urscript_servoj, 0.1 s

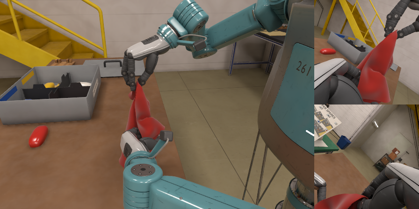R joints 45 45 -41 132 27 -85 49, 477 -175 282, 27 5 -96, 95 16 27, 0, tips 13 39 125, 18 50 125, 3 47 125. L joints 47 7 -58 59 115 -50 -9, 440 -120 157, -61 -72 -34, -76 65 0, 24, tips 15 -26 124, 21 -66 125, 4 -65 125. Torso joints 397. Base. Camera 494 348 510, -13 -87 -48, -99 14 0
servoj([0.7816, 0.7785, -0.7192, 2.3077, 0.4780, -1.4811, 0.8584]) # right
rq_move(255) # right
set_thumb([0.013, 0.039, 0.125]) # right
set_index([0.018, 0.050, 0.125]) # right
set_middle([0.003, 0.047, 0.125]) # right
servoj([0.8227, 0.1290, -1.0047, 1.0223, 2.0062, -0.8773, -0.1550]) # left
rq_move(190) # left
set_thumb([0.015, -0.026, 0.124]) # left
set_index([0.021, -0.066, 0.125]) # left
set_middle([0.004, -0.065, 0.125]) # left
set_torso([0.397])
set_base([0.000, 0.000, 0.0000])

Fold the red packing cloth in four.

rq_move(254) # right
set_thumb([0.017, 0.060, 0.116]) # right
set_index([0.019, 0.036, 0.119]) # right
set_middle([0.004, 0.041, 0.122]) # right
rq_move(209) # left
set_thumb([0.015, -0.030, 0.124]) # left
set_index([0.021, -0.062, 0.125]) # left
set_middle([0.004, -0.061, 0.125]) # left
